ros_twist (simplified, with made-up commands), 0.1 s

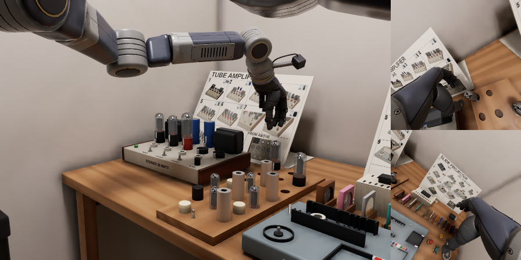R 482 -314 331, 0 0 -100, 100 0 0, 96, tips 15 -12 123, 21 106 124, 4 106 125, -13 107 122, -28 104 102. L 702 155 147, -1 0 -100, -99 -16 1, 38, tips 15 -20 124, 24 -73 125, 6 -74 125, -10 -40 66, -21 -39 60. Base. Camera -147 -355 342, 71 67 -22, 69 -73 0

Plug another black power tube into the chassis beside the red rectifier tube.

right_twist: {linear: {x: 0.000, y: 0.000, z: 0.000}, angular: {x: 0.00, y: 0.00, z: 0.00}}
right_gripper: {position: 0.096}
right_thumb: {thumb_x: 0.000, thumb_y: 0.000, thumb_z: 0.000}
right_index: {index_x: 0.000, index_y: 0.000, index_z: 0.000}
right_middle: {middle_x: 0.000, middle_y: 0.000, middle_z: 0.000}
right_ring: {ring_x: 0.000, ring_y: 0.000, ring_z: 0.000}
right_little: {little_x: 0.000, little_y: 0.000, little_z: 0.000}
left_twist: {linear: {x: 0.005, y: -0.021, z: -0.077}, angular: {x: 0.00, y: 0.00, z: 0.00}}
left_gripper: {position: 0.038}
left_thumb: {thumb_x: 0.000, thumb_y: 0.000, thumb_z: 0.000}
left_index: {index_x: 0.000, index_y: 0.000, index_z: 0.000}
left_middle: {middle_x: 0.000, middle_y: 0.000, middle_z: 0.000}
left_ring: {ring_x: 0.000, ring_y: 0.000, ring_z: 0.000}
left_little: {little_x: 0.000, little_y: 0.000, little_z: 0.000}
cmd_vel: {linear: {x: 0.000, y: 0.000}, angular: {z: 0.00}}
